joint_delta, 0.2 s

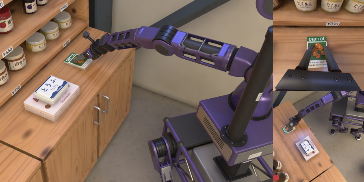R joints -39 91 -20 37 73 14 123, 717 462 26, 57 45 -69, 62 -79 0, 40. Torso joints 47. Camera -609 753 1097, 66 -31 -69, -35 -93 8

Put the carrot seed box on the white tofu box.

R527453598596601456297500
